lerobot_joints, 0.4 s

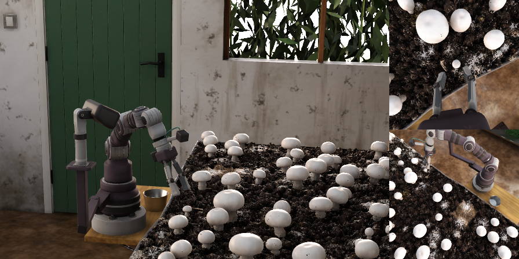R joints 67 47 19 35 -8 78 -27, 249 -319 253, 42 -16 -89, -35 -94 0, 38. Camera 516 -1842 798, -15 96 -25, 99 15 1
{"j1.pos": 66.8, "j2.pos": 46.9, "j3.pos": 18.7, "j4.pos": 34.8, "j5.pos": -8.4, "j6.pos": 77.8, "j7.pos": -27.5, "grip.pos": 41}

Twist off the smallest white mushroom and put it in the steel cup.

{"j1.pos": 66.7, "j2.pos": 50.7, "j3.pos": 17.5, "j4.pos": 40.4, "j5.pos": -9.6, "j6.pos": 66.7, "j7.pos": -28.1, "grip.pos": 41}
